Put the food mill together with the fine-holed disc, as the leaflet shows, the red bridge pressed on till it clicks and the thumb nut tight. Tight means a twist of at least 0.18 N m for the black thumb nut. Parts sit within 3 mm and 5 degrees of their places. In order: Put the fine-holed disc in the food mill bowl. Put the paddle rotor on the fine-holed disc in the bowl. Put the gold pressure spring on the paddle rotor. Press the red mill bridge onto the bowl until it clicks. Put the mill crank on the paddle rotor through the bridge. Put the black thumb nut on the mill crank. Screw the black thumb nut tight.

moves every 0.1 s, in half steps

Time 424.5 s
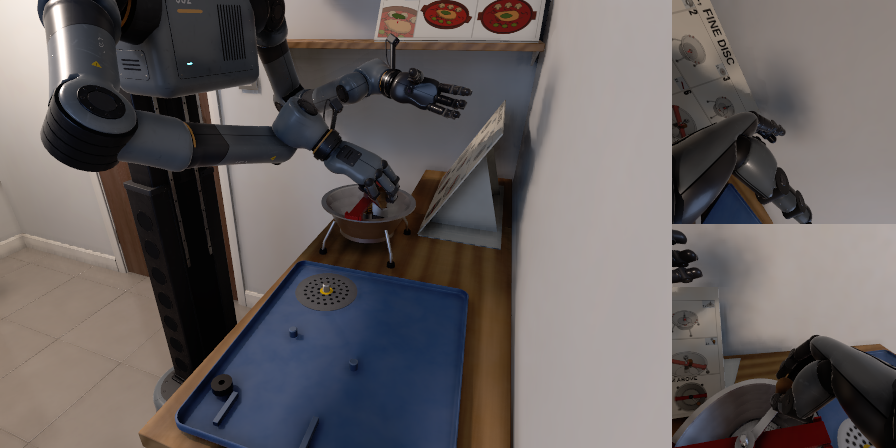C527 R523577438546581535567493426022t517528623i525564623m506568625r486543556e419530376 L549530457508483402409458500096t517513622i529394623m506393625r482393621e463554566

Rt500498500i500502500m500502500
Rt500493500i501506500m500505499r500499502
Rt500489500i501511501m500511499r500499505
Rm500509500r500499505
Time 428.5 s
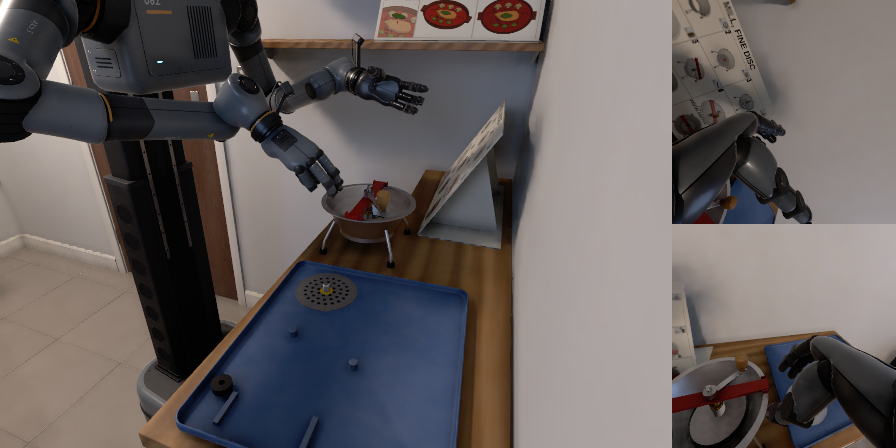C527 R492570429543586526554499416049t517514624i527580625m506580625r487540567e389521380 L530530469508483402409458500096t517513622i529394623m506393625r482393621e444554578

R466524406499532518500e471478486
R464524407499530518500e471478488
R464524407497530519500e474480489
R464524407497530519500e477482492
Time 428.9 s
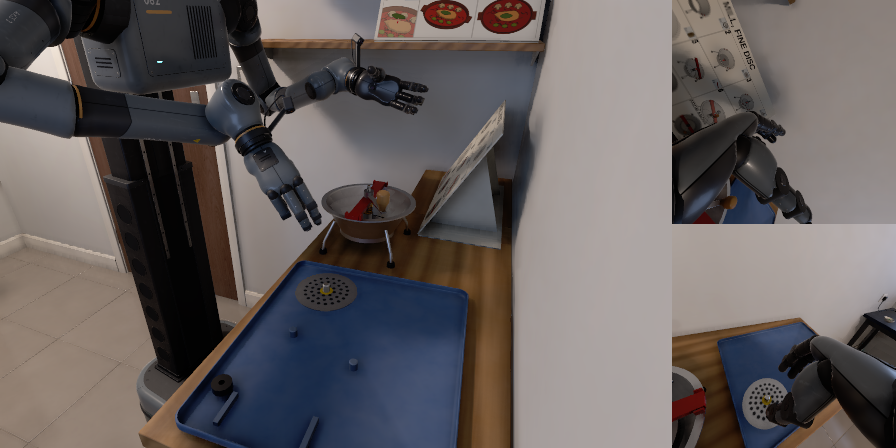C527 R484576407536592516532504405049t517514624i527580625m506580625r487540567e382516377 L529529469508483402409458500096t517513622i529394623m506393625r482393621e444554578

R464524407499530518500e480482493
R462526407499530518500e483484494
R462526407497530519500e487486495
R460526408497530519500e492488497
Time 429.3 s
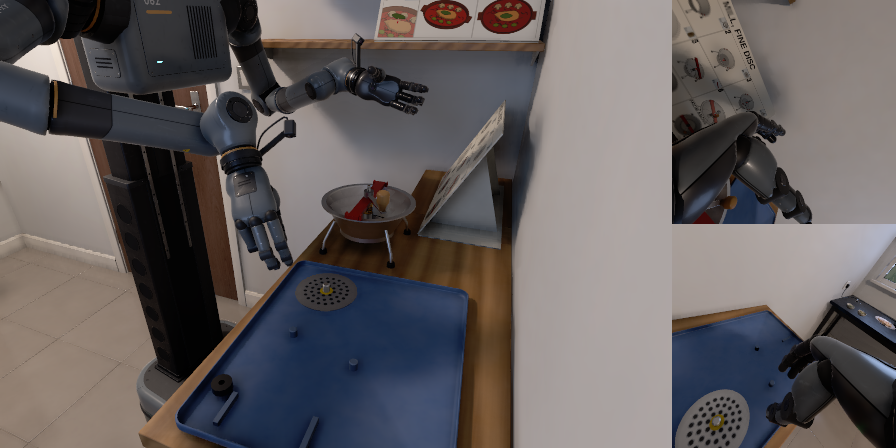C527 R475582386526596508509506401049t517514624i527580625m506580625r487540567e378513376 L530530469508483402409458500096t517513622i529394623m506393625r482393621e444554578

R461526410497530519500e497490497
R461528410499530518500
R460530408499530518500
R457532412497530519500
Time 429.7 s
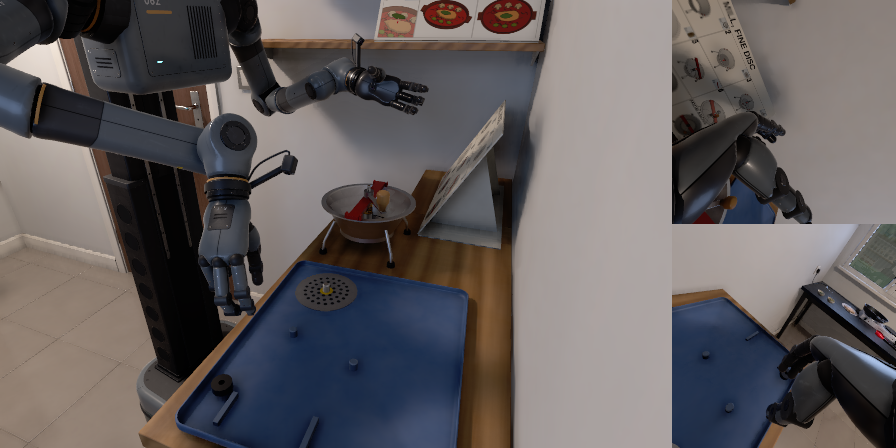C527 R466589366514599503484505401049t517514624i527580625m506580625r487540567e377511375 L530530469508483402409458500096t517513622i529394623m506393625r482393621e444554578

R459534415497530519500
R465534424498526516500e516506502
R471532439499522513500
R479524459497516510500
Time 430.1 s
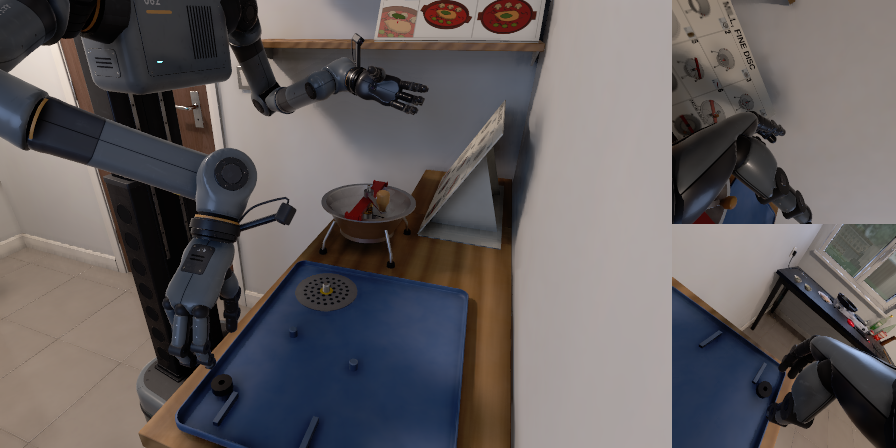C527 R458596350502600501465502406049t517514624i527580625m506580625r487540567e380513376 L530530469508483402409458500096t517513622i529394623m506393625r482393621e444554578

R487518479499510507500
R494512491
R498506496498502501500
hold
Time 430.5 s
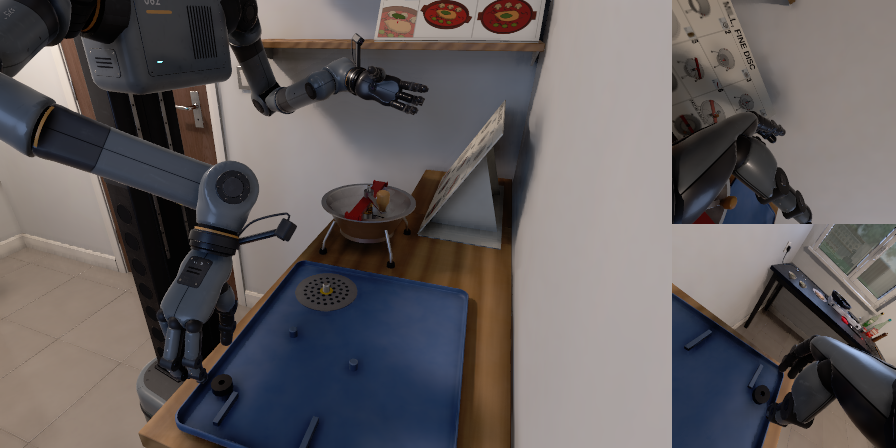C527 R456598348500600500462500407049t517514624i527580625m506580625r487540567e381515377 L530530469508483402409458500096t517513622i529394623m506393625r482393621e444554578

hold
hold
R504516498
R507534497t500503500i500497500m500497500
R510544498t500504500i500498500m500498500
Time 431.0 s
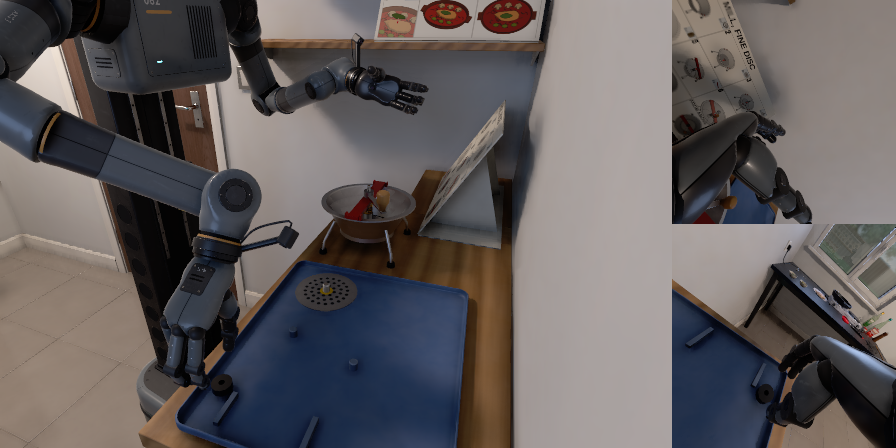C527 R457602348500600500462500407048t517514624i526579625m506580625r487540567e383517378 L529530469508483402409458500096t517513622i529394623m506393625r482393621e444554578

R510546498500500500500t501512498i500495499m500495499r500500498
R506540498t500502500i500499500m500499500r500500499
R502528499t500508499i500495500m500495499r500500499
R498514501t500496500i500500501m500500501r500500501
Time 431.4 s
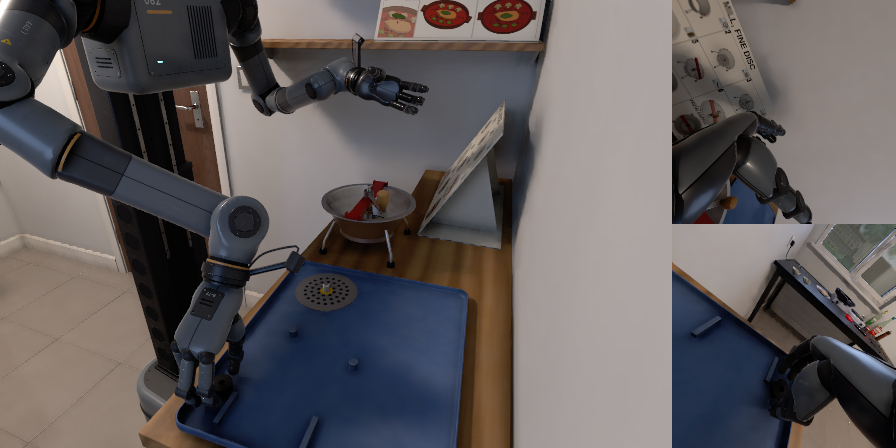C527 R459610347500600500462500407038t517521623i526576624m506576624r487540566e387522380 L530530469508483402409458500096t517513622i529394623m506393625r482393621e444554578

Rt500496500
Ri500502500
Rt500502501i500496500m500497500
Rt500509500i499490499m500491499
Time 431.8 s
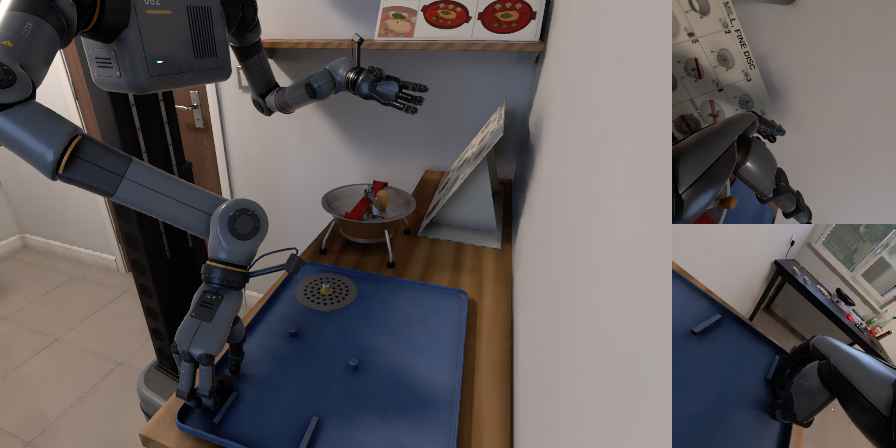C527 R459611347500600500462500407040t517518624i526575625m506575625r487540566e387522380 L530530469508483402409458500096t517513622i529394623m506393625r482393621e444554578

Rt500512500i499487500m500487500
Rt500503499i500498499m500498499
Rt501509498i500497499m500497499r500500499
Rt502518495i499493498m500494497r500500497
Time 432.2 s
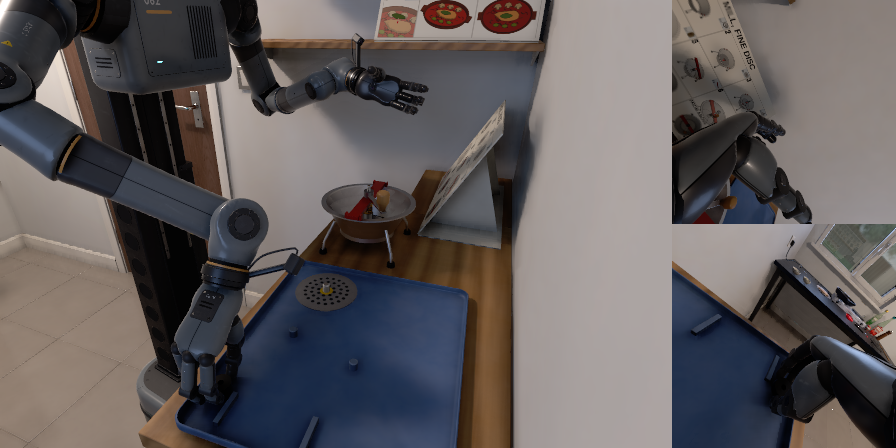C527 R458611347500600500462500407025t517526623i525567624m506568624r487540566e387522380 L530530469508483402409458500096t517513622i529394623m506393625r482393621e444554578

Rt502522493i499489497m500490496
Rt502519494i499489497m500490496r500500497
Rt502520494i499487497m500488496r500500497
hold
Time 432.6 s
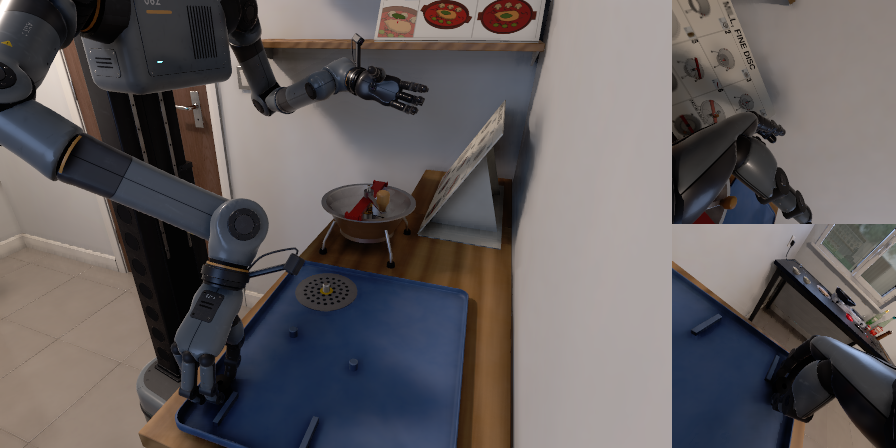C527 R459611347500600500462500407021t517529623i525566624m506567624r487540563e387522380 L530530469508483402409458500096t517513622i529394623m506393625r482393621e444554578

Rr500500497
R500498500r500500497
R500490500
R502480499t502521493i499489496m500490496r500501498e499484492
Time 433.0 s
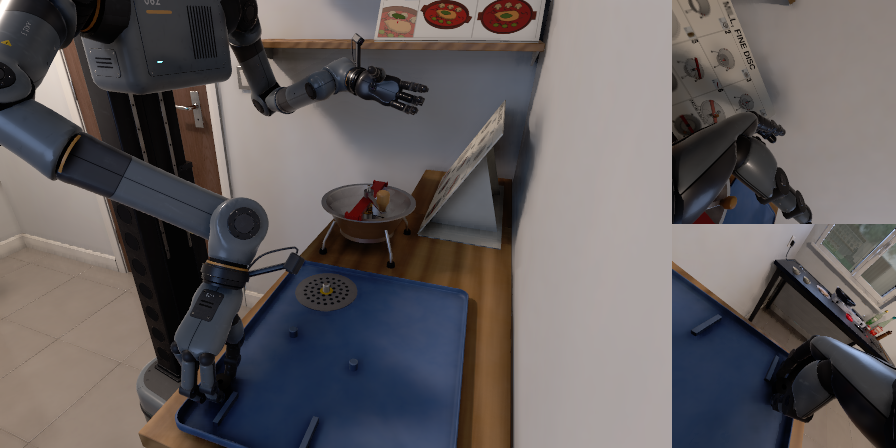C527 R459610347500600500462500407021t517528623i525566625m506566624r487540559e386522380 L530530469508483402409458500096t517513622i529394623m506393625r482393621e444554578

R502472499
R500472500
R498484501r500501499
hold
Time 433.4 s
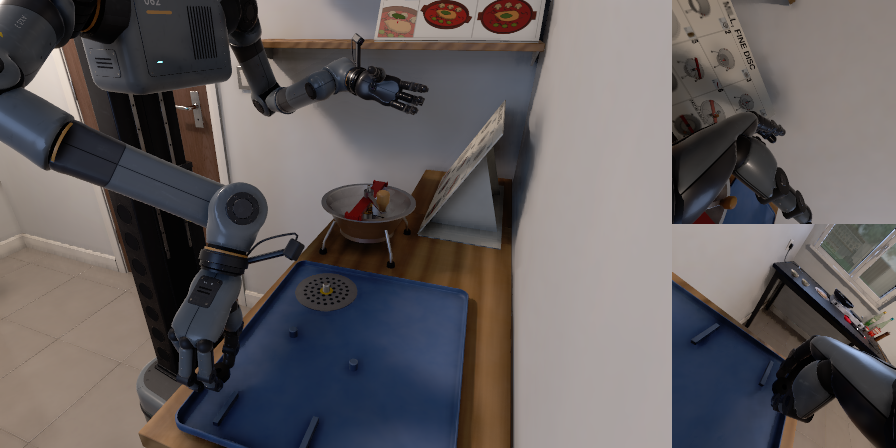C527 R459605347500600500462500407021t516528623i525565624m506567624r487542558e385519379 L530530469508483402409458500096t517513622i529394623m506393625r482393621e444554578

R500498500
hold
R500496500500498500500 L497502499
R502482504500486500500 L485514495502500499500
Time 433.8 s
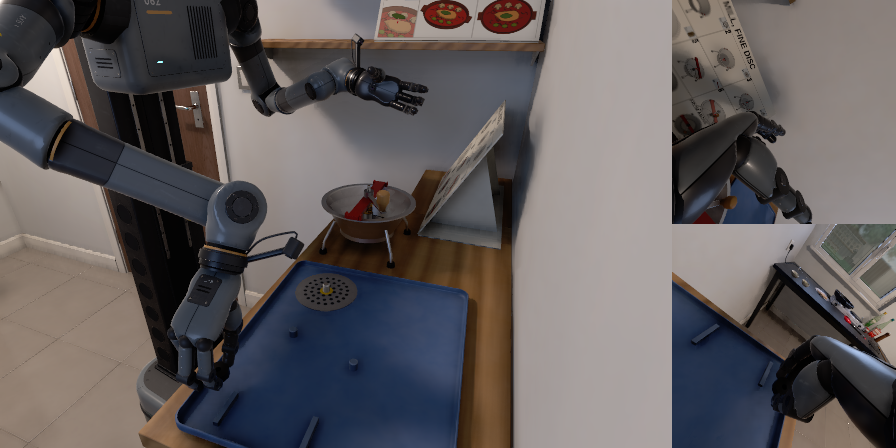C527 R459605347500600500464500407021t516528623i525565624m506567624r487542557e385519378 L529530469508483402409458500096t517513622i529394623m506393625r482393621e443554578

R505466511500472500500 L468530489506502498500
R513448527500454500500 L448546478515504494500
R523436545502438499500 L434560471524506490500
R531436561502430499500e466450486 L431564468535510486500
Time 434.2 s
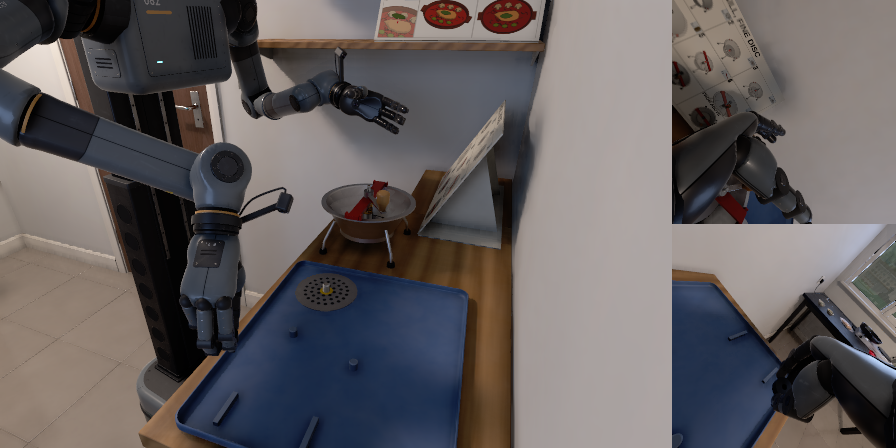C527 R462594353500600500496500400021t516528623i525565624m506567624r487542557e378511375 L519540465505494400407462498096t517513622i529394623m506393625r482393621e435556576

R537442569502428499500e474454489 L433562467543512484500
R541450574502428499500e480464493 L441556468547512483500
R544456575502428499500e487470495 L449552469549514482500e534492510
R542462576502428499500t504521493r500501499e494474496 L452546472549516482500e551492507
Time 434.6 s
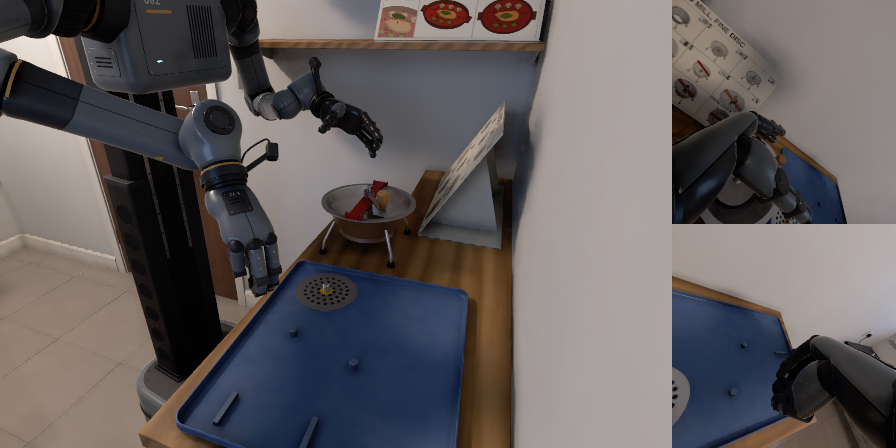C527 R472582371500600500555500417021t516528623i525565624m506567624r487542557e374503374 L503556457496533406402478496096t517513622i529394623m506393625r482393621e437555578

R542464578502428499500e498478496 L455542475551516481500e553496498
R543464580502426499500e506480498 L458538481551514481500e555496491
R544468581502426499500e514478497 L461536488551514481500
R544472581502428499500 L462534496551516481500
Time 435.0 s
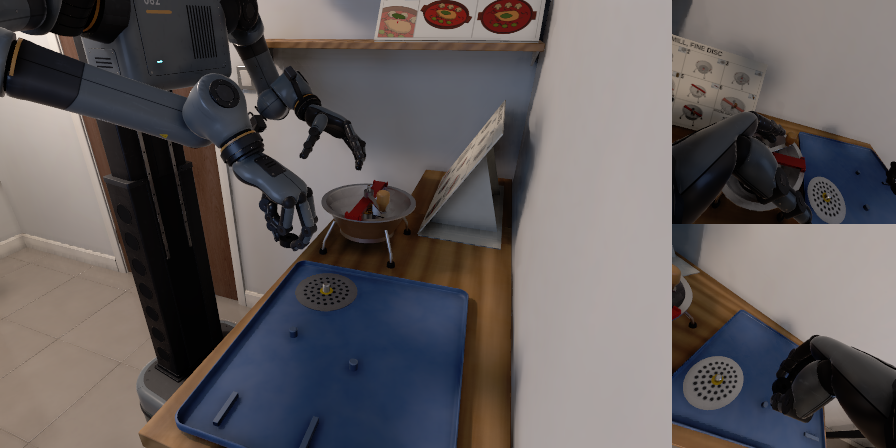C527 R481574389500600499591500459021t517528623i525566624m506566624r486543556e375498373 L494565455495567426400494501096t517513622i529394623m506393625r482393621e449554576

R546474581504428498500 L464532502551516481500
R547476583504428498500 L464530508551514481500
R547476583502428499500 L465528510551514481500
R545478583502428499500 L466526512551514481500
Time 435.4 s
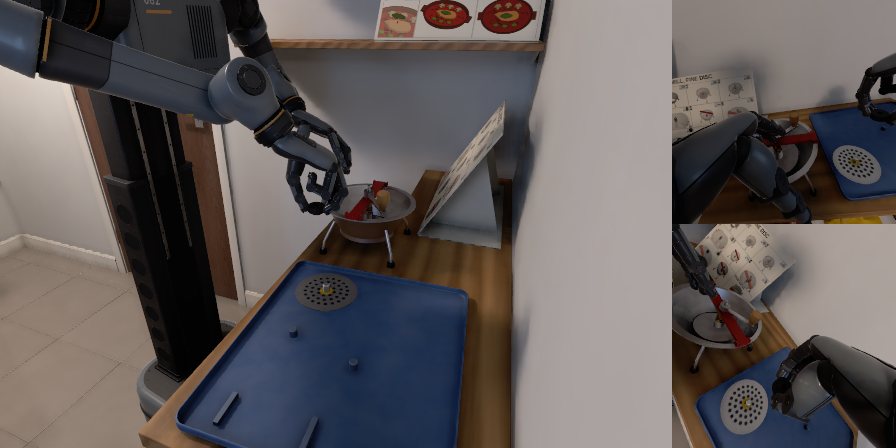C527 R490569405500600499600500507021t517528623i525566624m506566624r486543556e385494373 L487572457500588453401506511096t517513622i529394623m506393625r482393621e457554570

R545480583502428499500 L469524513549514482500e534504460
R547484583502428499500 L470520512547514483500e531504459
R548486582500428500500 L476518510541512485500e522504459
R549488584500426500500 L481514508530508490500
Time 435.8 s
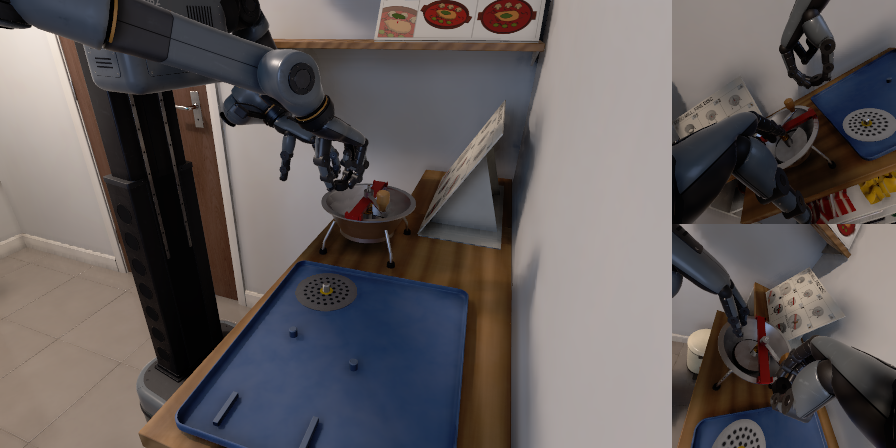C527 R502566426500600499577500564021t517528623i525566624m506566624r486543556e403489376 L481578461511599488404514525096t517513622i529394623m506393625r482393621e463555561

R546492587502426499500 L489508505519506494500
R544496588502428499500 L494504502512504497500
R544502586500428500500 L496502502
R544514581500430500500 L498502501
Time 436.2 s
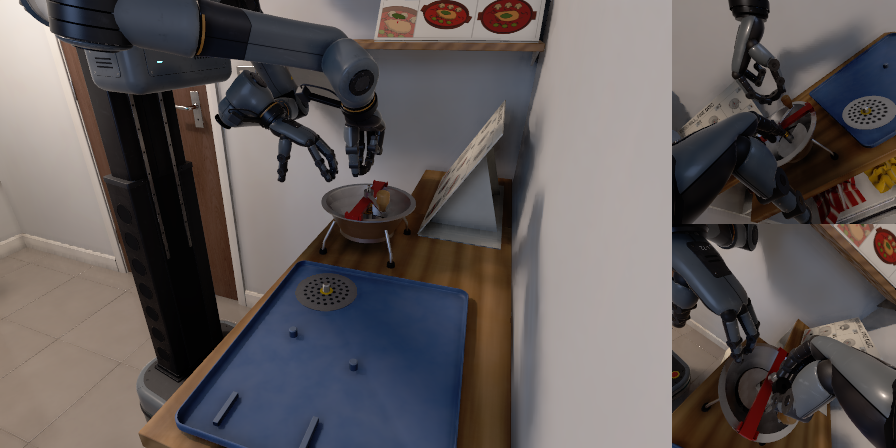C527 R512566445500600500531500595021t517528623i525566624m506566624r486543556e424496388 L480579462514599496405514528096t517513622i529394623m506393625r482393621e463556558

R538524573502434499500 L498502501500500500500
R527526550502450499500
R513526527499468498500
R504520509499482498500e522508532 L499498498
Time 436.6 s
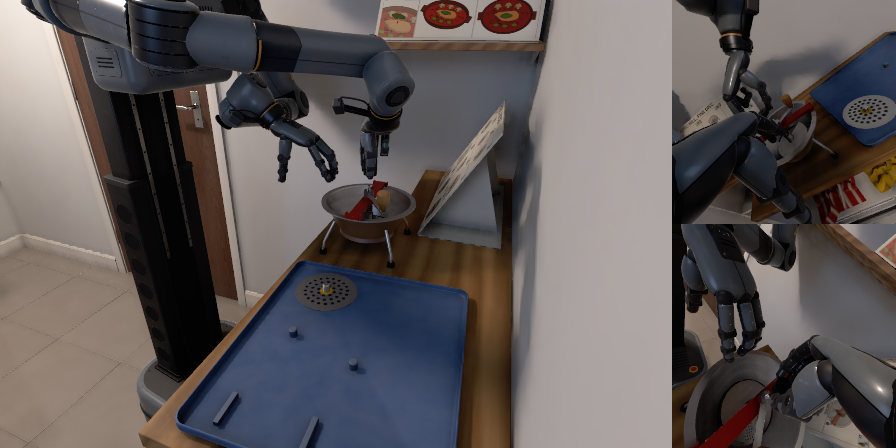C527 R517571455499600500499500600021t517528623i525566624m506566624r486543556e438504405 L480579463513599496405514528096t517513622i529394623m506393625r482393621e463556558

R500512500499490498500e510500515
R501506497
R502504499500498500500
R501502502500498500500
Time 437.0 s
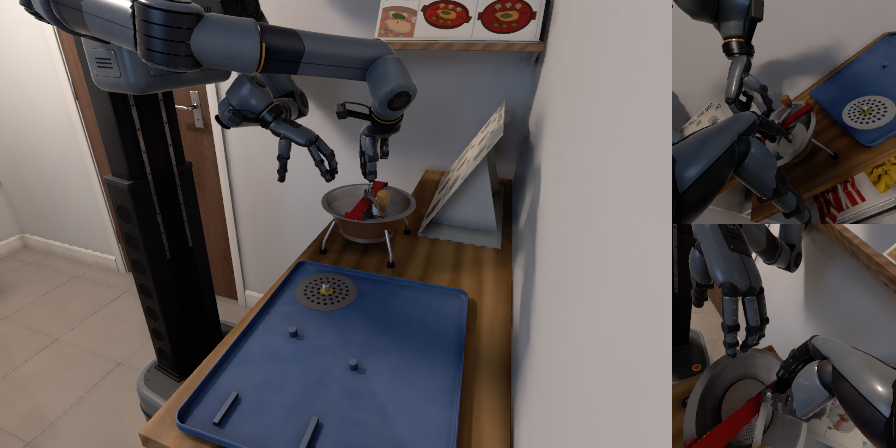C527 R517573455500600500494500600021t517528623i525566624m506566624r486543556e439504407 L480579462514599496405514528096t517513622i529394623m506393625r482393621e463556558

Rt501521493
hold
R499500498
L500502500
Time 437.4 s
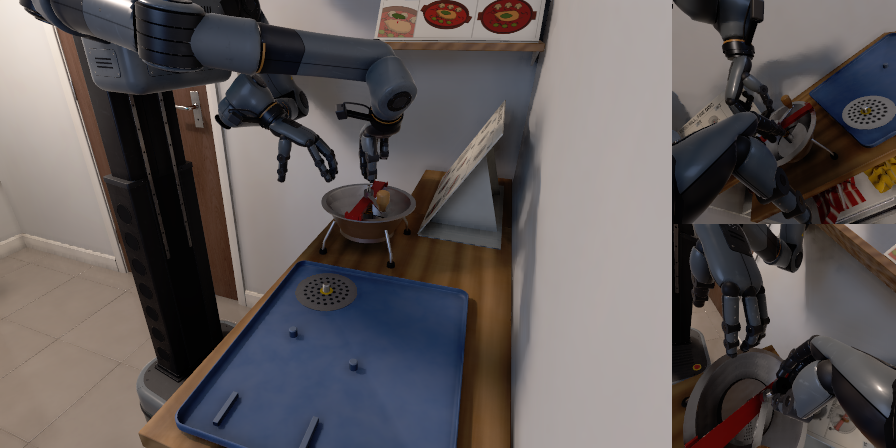C527 R517573455500600500494500600021t516528623i525566624m506567624r486543556e439504407 L480579462514599496405514528096t517513622i529394623m506393625r482393621e463556558

R497506499 L510516498
R495512498 L519532494
R496514495498500501500 L529544491
R497512497 L531552487e509494501
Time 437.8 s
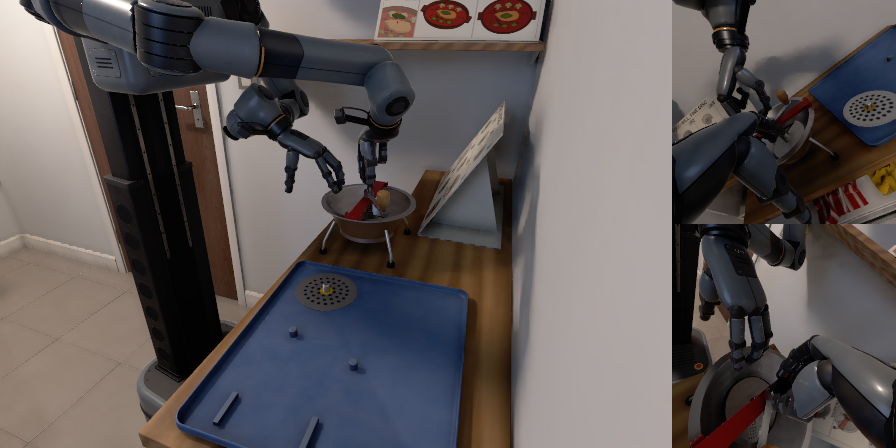C527 R516575454500600499494501600021t516529623i525566624m506567624r486543556e439505407 L484585461514599496405514528096t517513622i529394623m506393625r482393621e464556559

R497510499499500498500t504520494m500489496 L528552489500500500500e511494500
R500508500 L521548494
R500508500 L517544495
R498508501 L514542497
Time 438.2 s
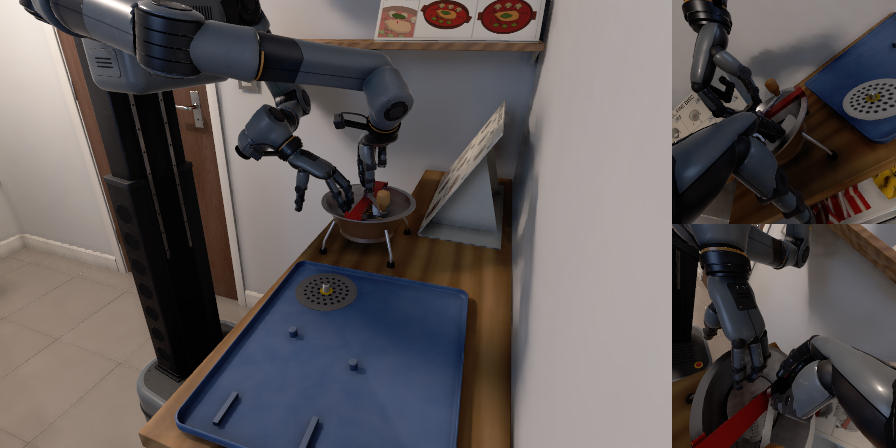C527 R516578454501600499494501600021t517528623i525566624m506566624r486543556e439506407 L490597459513599496405514528096t517513622i529394623m506393625r482393621e465555558

R498510501 L510534498
R500510500 L504526498
R500506500 L501520497
L500518500
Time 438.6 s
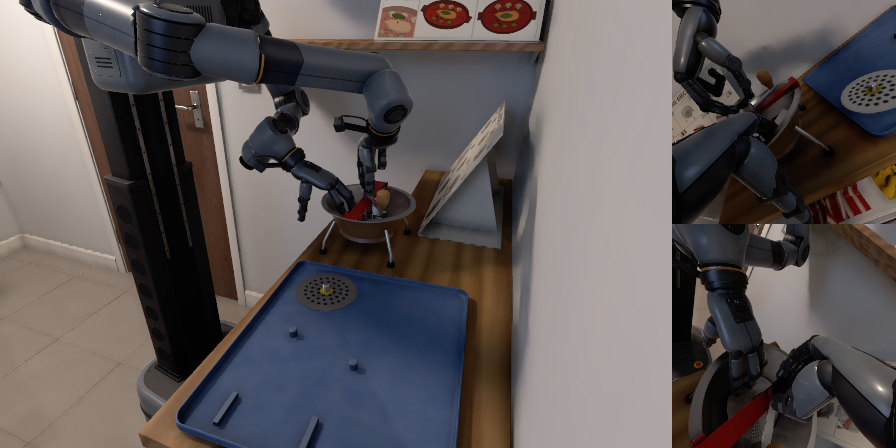C527 R516579454501600499494501600021t517528623i525565624m506566624r486543556e439507407 L491603459514599496405514528096t517513622i529394623m506393625r482393621e464555558

L500518500
L500518500
L500518500
hold
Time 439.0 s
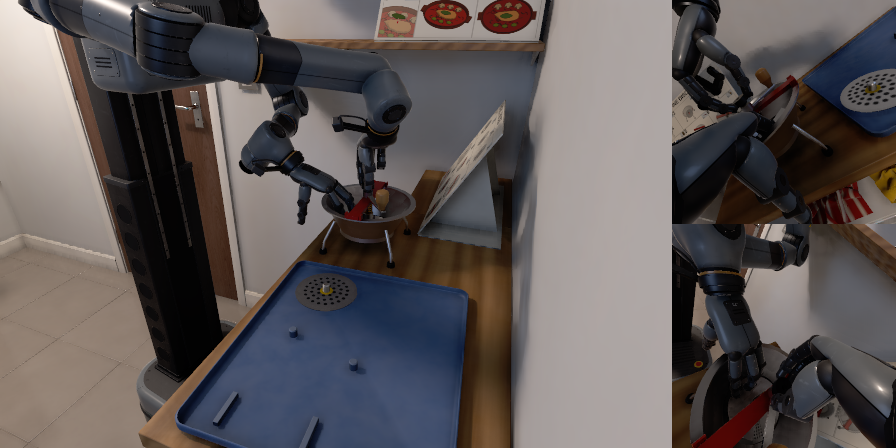C527 R516579454501600499494501600021t517528623i525565624m506566624r486543556e439507408 L491604459516599495405517528096t517513622i529393623m506391623r482393621e464556558

Lm500503502
hold
R502504499501504502500 Li500502501
R500504500501524502500 Lm500504502
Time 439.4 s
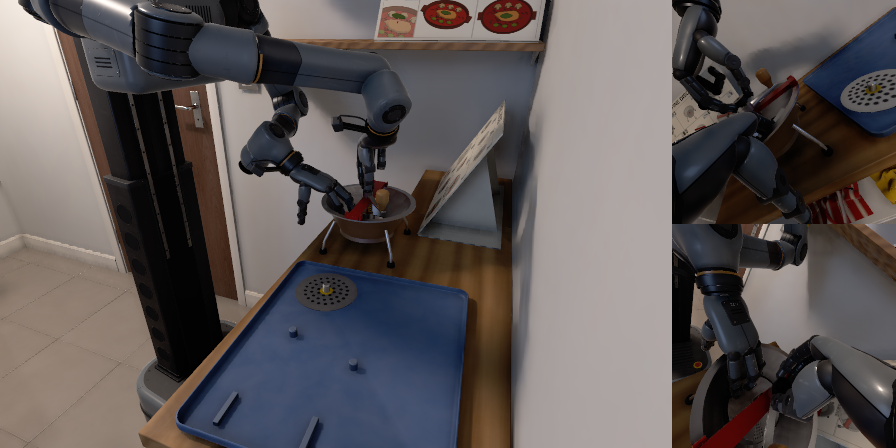C527 R516579454500600499497501600021t517528623i525565624m506566624r486543556e439507407 L490604459516599495405517528096t517513622i529393623m506391624r482393621e464556558

R499502503498548501500
R500502500498570501500e463472442 Lm500505502
R502502499501584502500e473438449 L501514502
R500502500503572501500e490422470
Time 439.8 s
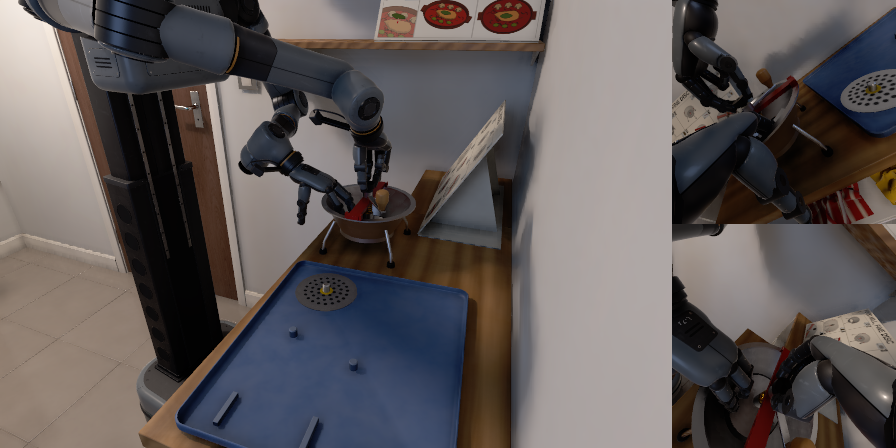C527 R516578454500600498548502588021t516528623i525565624m506566624r486543556e433500397 L490604458517598495405517527096t517513622i529394623m506391624r482393621e464556558

R501504502502548499500e503424492 Lm500506502
R503504501500536500500e514428507
R501502497501534502500t504522493m500491497e516432517
R503504497500534500500e520432528 Lm500507502
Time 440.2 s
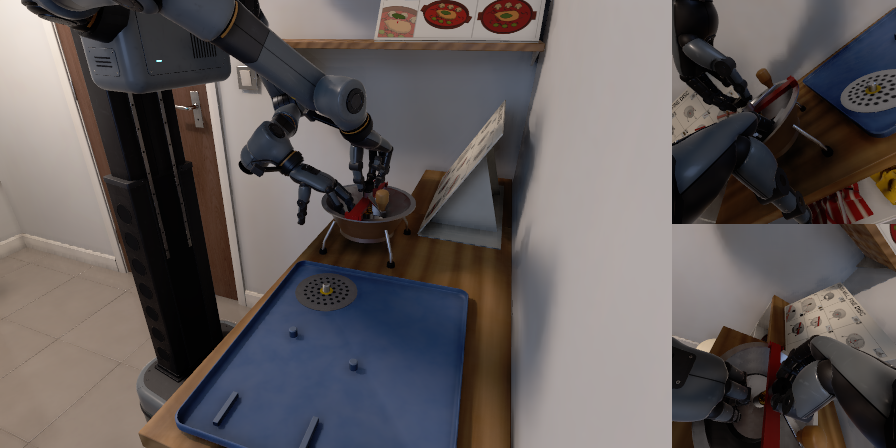C527 R516579454500600499571501570021t517528623i525565624m506566624r486543556e435484398 L490604459517598495405517528096t517513622i529394623m506391624r482393621e464556558

R501504497500534500500
R498504501501540502500e485524480
R500504500501552502500 Lm500508502
R501504497501560502500
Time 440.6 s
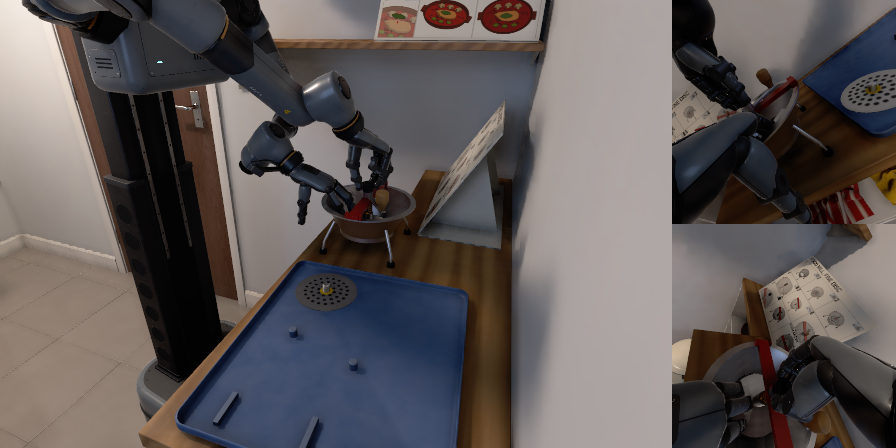C527 R516578455499600499591501542021t516528623i525565624m506566624r486543556e433486395 L491604458517598495406517528096t517513622i529395624m506392624r482393621e464556558

R501504497500570500500
R502504499498586501500e498560505 Lm500508502
R503504497498598501500
R503504497498602501500
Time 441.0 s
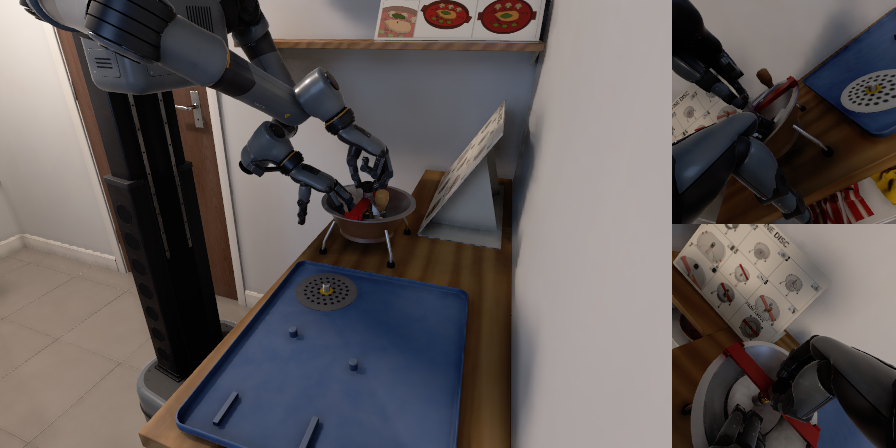C527 R516578455500600501597500477021t517528623i525565624m506566624r486543556e431500395 L491604459517598495406517528096t517513622i529395624m506392624r482393621e464556558

R502504495499602503500e538536556 Lm500509502
R502504495497602503500 Li500499500
R502504495497602503500
R500504496497602503500e535534581
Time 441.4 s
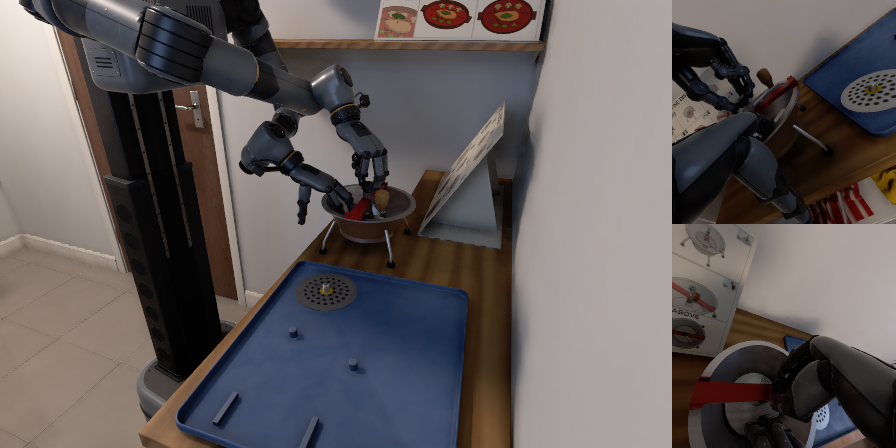C527 R516578454500600502553501415021t517528623i525565624m506566624r486543556e439509409 L491604459517598495406517528096t517513622i529395624m506392624r482393621e464556558

R500504494497592503500 Lm500510502
R500504494497574503500
R498504496499550503500
R498504496500524500500
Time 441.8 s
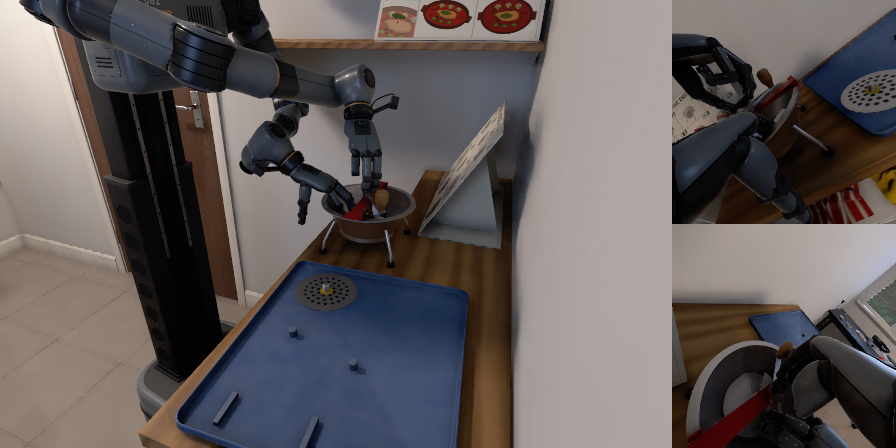C527 R516579454500600501507501400021t517528623i525565624m506566624r486543556e444514423 L491604459517598495406517528096t517513622i529395624m506392624r482393621e464556558

Li500498499m500510502
hold
hold
R499502498499496503500t501512497i500494499m500495499 Li500497499
R500500500499494503500t500501500i500499500m500499500 Li500496499m500510502
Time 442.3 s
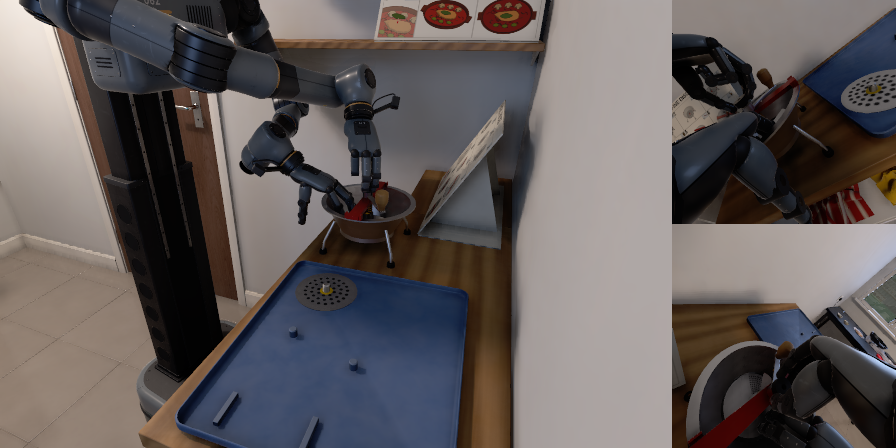C527 R516578454501600500507500400022t517528623i525565624m506566624r486543556e444514423 L491604458517598495406517528096t517513622i529396624m506392624r482393621e464556558

R500502500501490502500t500499500i500501500m500501500
R497502499503484501500t500498500i500501500m500501500 Li500497499
R498502501501470502500t500498500i500502500m500502500
R500502500500452500500t500498500i500502500m500502500e490482459 Li500499500
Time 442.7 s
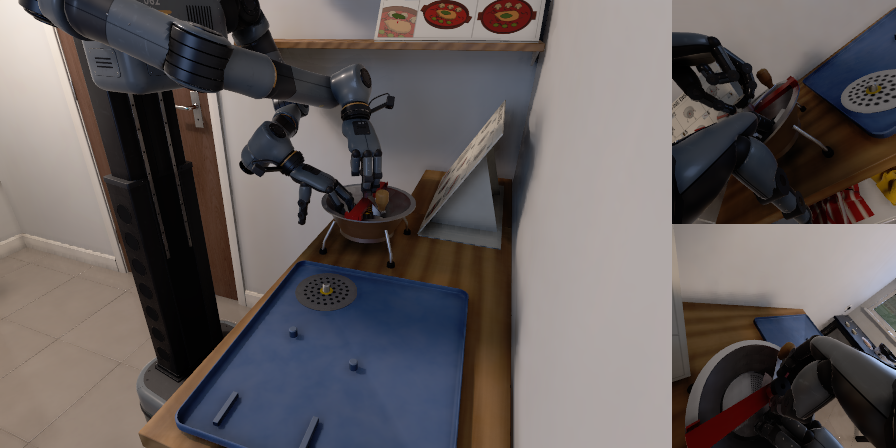C527 R516579454500600500520501402027t518525624i525568625m506568625r486543556e443513420 L491604458517598495406517528096t517513622i529392623m506392624r482393621e464556558

R502502499502428499500t500495500i500505500m500505500r500499503 Li500501501
R502502499503410501500t499496500i500505500r500499505 Lm500511503
R499500498503404501500i500503500r500499505e467464425
R499500498502404499500r500499505
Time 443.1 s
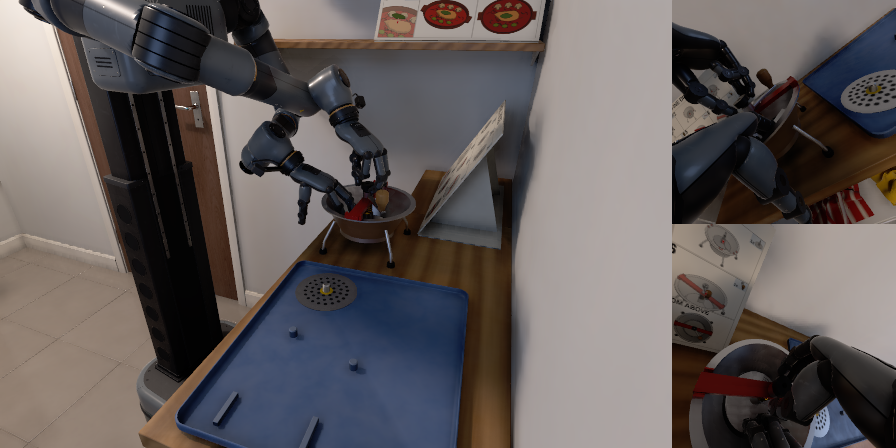C527 R516579455499600500568501427035t517521624i526573625m506572625r487542560e438507406 L491604458517598495406517528096t517513622i529394624m506392625r482393621e464556558

R500500500502402499500i500499500r500499505e464462437 Lm500511502
R500502500503402501500r500499504
R501500497504402500500r500499503e469460456
R501500497504404498500
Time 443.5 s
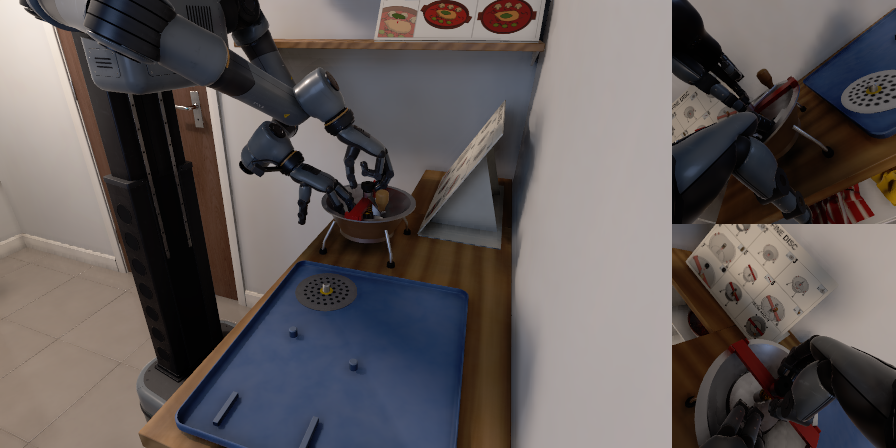C527 R515579455498600499600502502036t517521624i526573625m506573625r487541566e431498394 L491604458517598495406518528096t517513622i529395624m506393625r482393621e464556558

R503498497504416498500e501442493
R504500498504430500500
R504500498503438501500
R506498498502452499500
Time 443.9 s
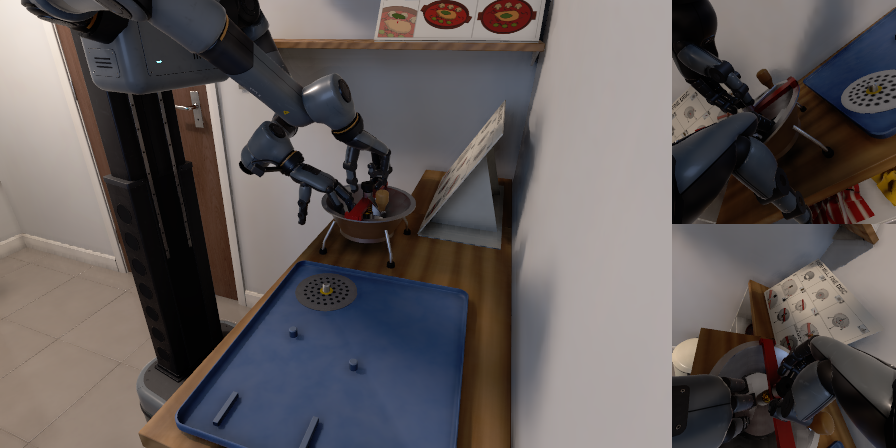C527 R515579455498600499583502556036t517521624i526572625m506573625r487540566e434484397 L491604458517598495406518528096t517513622i529395624m506393625r482393621e464556558

R509496494501468497500e525444540
R505498496499474498500e505498507
R500502500500474500500 Li500498499
R498502501501474502500
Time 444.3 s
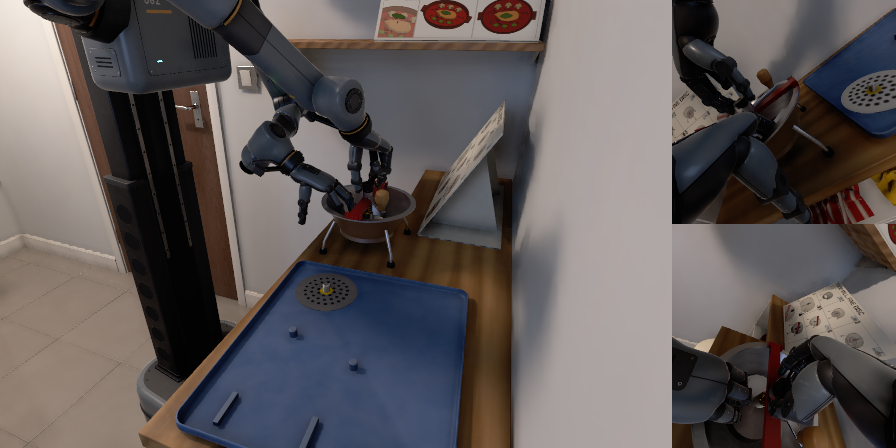C527 R516579455500600499570500572036t517521624i526572625m506573625r487540566e436481400 L491604458517598494406518528096t517513622i529395624m506393625r482393621e464556558

R499500498501472502500 Lm500511501
R502500499500472500500e488560486
R504502500498456501500e490582497
R503502497498432501500e501592519 Li500496499
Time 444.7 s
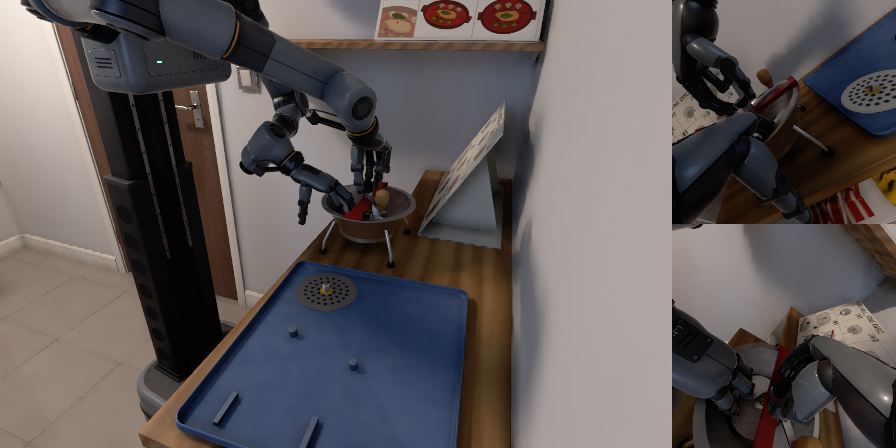C527 R515579455500600499547501588036t517521624i526572625m506573625r487540566e433496397 L491604458517598495406518528096t517513622i529396624m506393624r482393621e464556558

R500502496502424499500t500505500i500495500m500495500
R500502500502432499500t500511500i499490500m500489500 Li500496498m500510502
R503500501500450500500t500505499i500498499m500498499 Li500499499
R503500501500472500500t501512497i500495499m500495498r500500498 Li500501500
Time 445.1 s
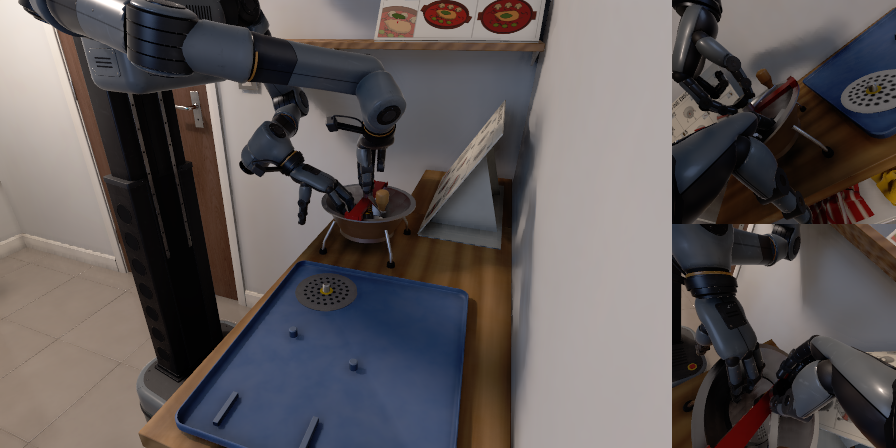C527 R515579454500600500499500600024t517525624i525566624m506567625r487540566e438506405 L491604458517598495406517528096t517513622i529392622m506394624r482393621e464556558

Rt502520494i500494498m500493496r500500497 Li500501501m500509503
R504500498498502501500t502522493i499491498m500490497 Li500501501
R504500500498516501500t502522493i499492497m500489496r500500497 Lm500508503
R503500501498536501500t501519494i499493498r500500497e482484466
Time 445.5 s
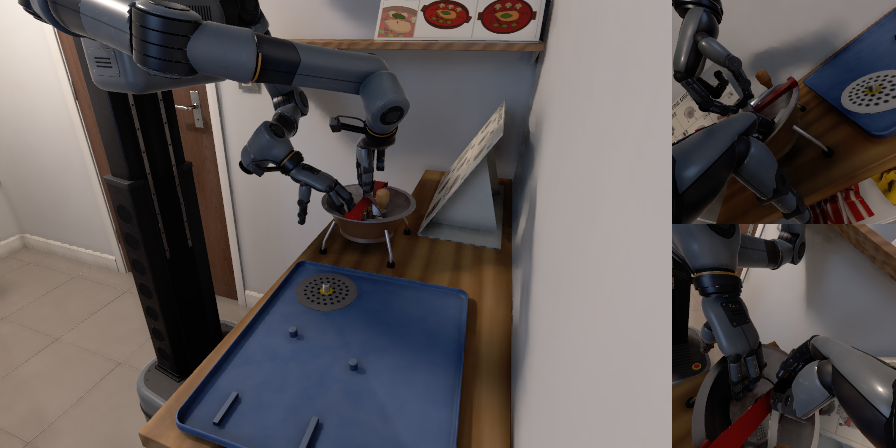C527 R515579454500600499500501600020t518529623i525564624m506567624r487540563e438506406 L491604458517598495406518528096t517513622i529393623m506394625r482393621e464556558

R503500501498556501500t500514496i500495499m500492497
R504500498498570501500i500496499r500500497e469458450
R504502498499576498500t501517495i500495499m500491497e480436461
R504502498499568498500t501519494i499493498m500490497r500501497
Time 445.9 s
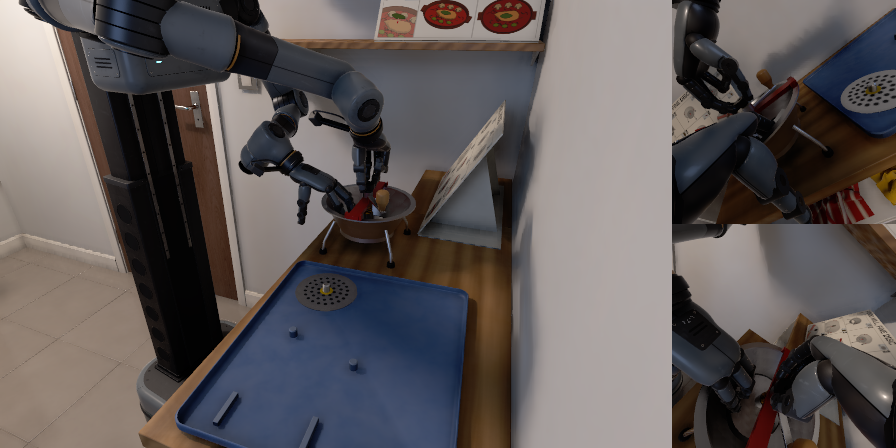C527 R515579455500600498548502588021t517528623i525564624m506567624r487540560e433497396 L491604458517598495406518528096t517513622i529394623m506393625r482393621e464556558

R504502498500556500500t502521493i499492498m500489496
R504502498501552502500r500501498e492478490
R503502497501552502500t501519494i500494498r500501499 Le506496500
R501502497501560502500t501515496i500496499m500491498r500501499e477544481 Lm500508501
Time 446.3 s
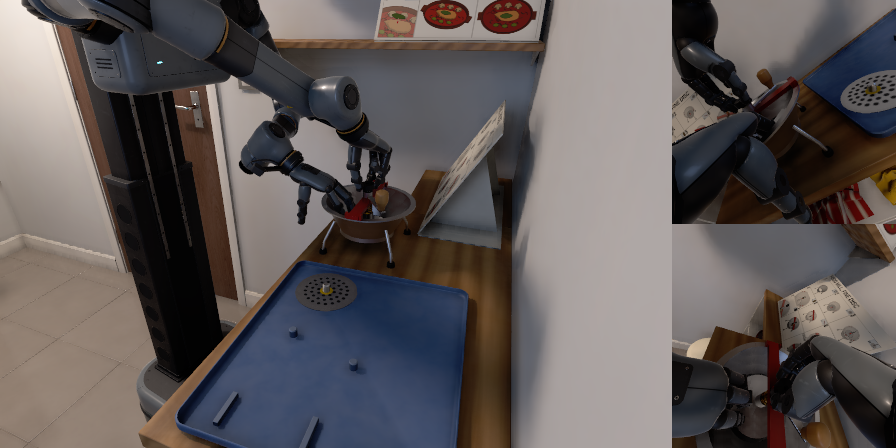C527 R515579455499600499576501565020t517529623i525563624m506567624r487541557e431491394 L491604459517598494406518528096t517513622i529394623m506393625r482393621e464556558

R502502499500568500500t501518495i500494498m500490497r500501499
R503502497498578501500t502520494i499492498m500488496r500501499
R503502497498588501500
R503502497498598501500e512554530 Lm500507502
